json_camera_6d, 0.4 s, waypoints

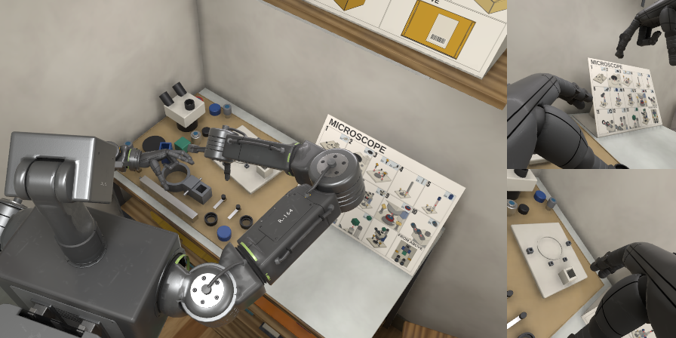R -51 -17 1285, 0 63 78, 32 -74 59, 81, tips 13 -11 103, 20 89 104, 5 90 105, -8 34 55, -18 33 50. L -211 15 1382, 73 68 3, -68 73 -8, 81, tips 13 11 103, 20 -89 104, 5 -90 105, -8 -34 56, -18 -33 50. Base. Camera 1278, 0 -62 -78
{"right": {"position": [-0.051, -0.017, 1.285], "rotation": [-0.948, -0.246, 0.203, 0.319, -0.740, 0.592], "gripper": 0.081, "thumb": [0.013, -0.011, 0.103], "index": [0.020, 0.089, 0.104], "middle": [0.005, 0.090, 0.105], "ring": [-0.008, 0.034, 0.055], "little": [-0.018, 0.033, 0.050]}, "left": {"position": [-0.211, 0.015, 1.382], "rotation": [0.075, -0.038, -0.996, -0.681, 0.728, -0.079], "gripper": 0.081, "thumb": [0.013, 0.011, 0.103], "index": [0.020, -0.089, 0.104], "middle": [0.005, -0.090, 0.105], "ring": [-0.008, -0.034, 0.056], "little": [-0.018, -0.033, 0.050]}, "base": [0.000, 0.000, 0.000]}

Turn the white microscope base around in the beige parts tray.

{"right": {"position": [-0.051, -0.016, 1.285], "rotation": [-0.948, -0.246, 0.202, 0.319, -0.741, 0.591], "gripper": 0.081, "thumb": [0.013, -0.010, 0.103], "index": [0.020, 0.089, 0.104], "middle": [0.005, 0.090, 0.105], "ring": [-0.008, 0.034, 0.056], "little": [-0.018, 0.033, 0.051]}, "left": {"position": [-0.171, 0.017, 1.393], "rotation": [-0.070, 0.477, -0.876, -0.762, 0.541, 0.355], "gripper": 0.081, "thumb": [0.013, 0.010, 0.103], "index": [0.020, -0.089, 0.104], "middle": [0.005, -0.090, 0.105], "ring": [-0.008, -0.034, 0.056], "little": [-0.018, -0.033, 0.050]}, "base": [0.000, 0.000, 0.000]}
